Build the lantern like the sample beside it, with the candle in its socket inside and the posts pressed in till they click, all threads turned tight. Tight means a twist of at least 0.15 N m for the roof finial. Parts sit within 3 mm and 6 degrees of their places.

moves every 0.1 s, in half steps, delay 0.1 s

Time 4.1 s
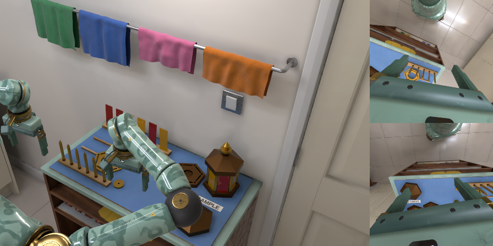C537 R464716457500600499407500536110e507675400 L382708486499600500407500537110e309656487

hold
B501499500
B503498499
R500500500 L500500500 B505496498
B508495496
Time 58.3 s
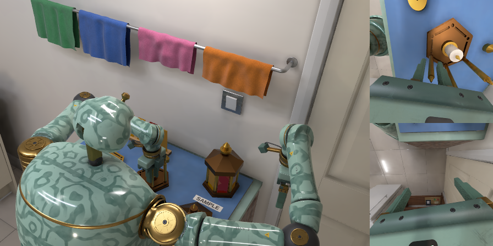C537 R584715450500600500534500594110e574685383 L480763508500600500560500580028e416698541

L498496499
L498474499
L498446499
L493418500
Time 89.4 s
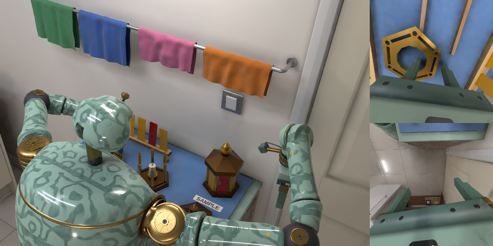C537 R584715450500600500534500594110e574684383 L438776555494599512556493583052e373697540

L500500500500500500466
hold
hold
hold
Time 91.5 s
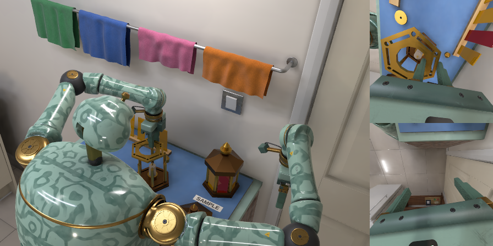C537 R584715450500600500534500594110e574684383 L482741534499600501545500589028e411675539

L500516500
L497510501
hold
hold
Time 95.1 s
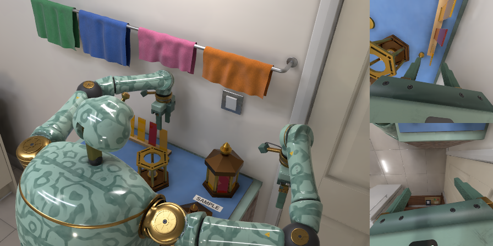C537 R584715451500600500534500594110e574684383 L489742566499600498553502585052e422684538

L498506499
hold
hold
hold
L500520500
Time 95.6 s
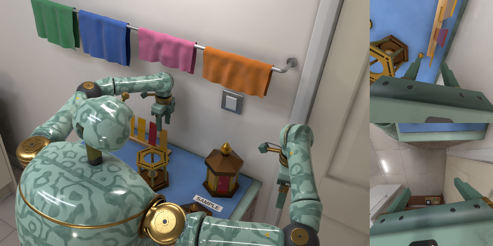C537 R584715450500600500534500594110e574684383 L489744566499600499553501585052e422685539

L500538500
L500534500e502510501
L500514500
hold
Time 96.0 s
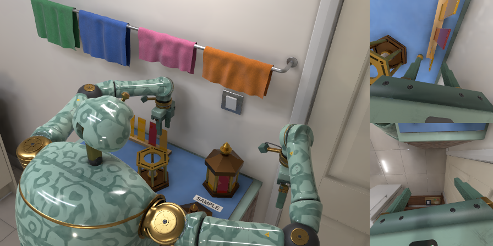C537 R584715451500600500534500594110e574684383 L489749566499600499553501585052e422688539

hold
L498498499500502500460
L498500499500502500460
L498500499500500500460
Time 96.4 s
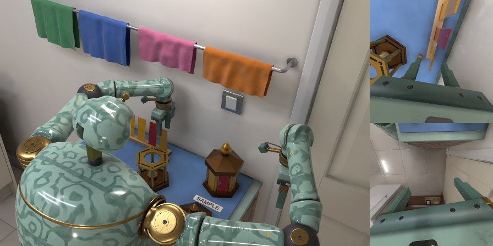C537 R584715450500600500534500594110e574684383 L489750566499600499553501585040e422688539

hold
L500498500
hold
hold
hold
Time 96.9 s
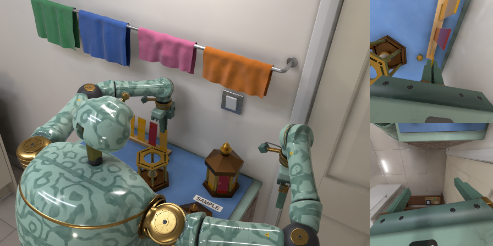C537 R584715450500600500534500594110e574685383 L489750566499600499553501585003e422688539

L499478497
L496456495500498500500
L477450481500488500500
L454458461500476500500
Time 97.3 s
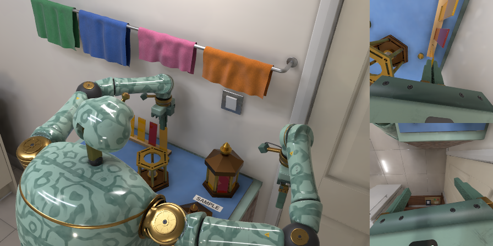C537 R584715450500600500534500594110e574685383 L488744565499600499552501586003e422685539

L438470449500468500500
L434474444500466500500
L442454442497466501500
L453430444497466501500
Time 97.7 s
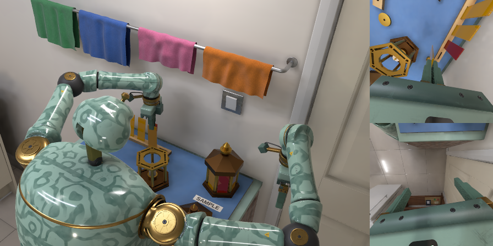C537 R584715451500600500534500594110e574685383 L476737555500600501531499595003e407677541

L464416444499466502500
L473412442499466502500
L481420441499464502500
L489434439497464501500e489434465
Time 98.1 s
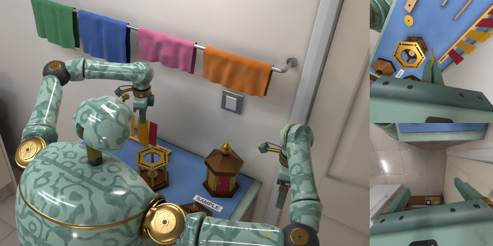C537 R584715450500600500534500594110e574685383 L469720544500600501507499600003e397664537

L504460438497464501500e508446469
L519482436499464502500
L532494438500462500500
L540496438500464500500
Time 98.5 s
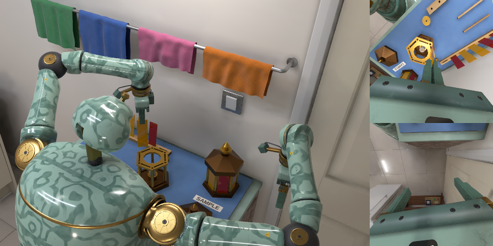C537 R584715450500600500534500594110e574684383 L471713531499600500480500598003e398653530

L545496436498464499500
L550496437498464499500
L551502442500466500500
L548508450501472498500e553498484
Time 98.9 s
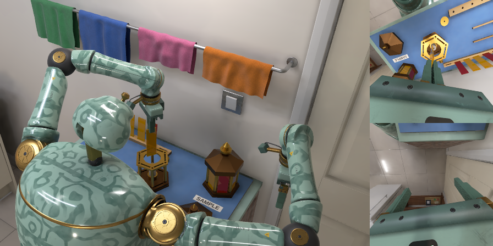C537 R584715450500600500534500594110e574684383 L481712518499600500455500589003e408646524

L531516470499484497500e532512502
L511518490498494499500e512512508
L500514500
L498508499
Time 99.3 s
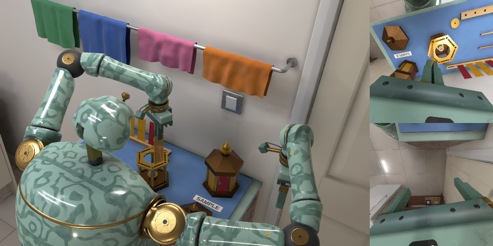C537 R584715451500600500534500594110e574684383 L486715513499600500445500584003e416646523

L498504499
hold
hold
hold
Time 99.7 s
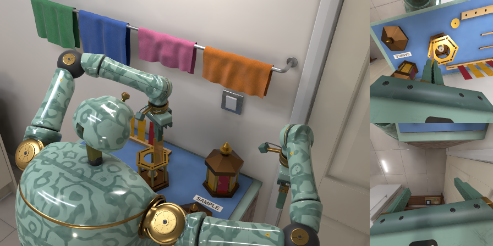C537 R584715450500600500534500594110e574684383 L486716512499600500446500584003e416647523

hold
L500504500
L498510499
L498516499
L498516499
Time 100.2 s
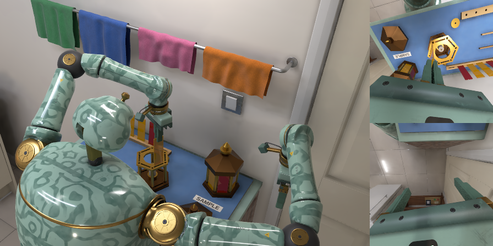C537 R584715450500600500534500594110e574684383 L486717513499600500446500584003e416647523

hold
hold
hold
L500528500
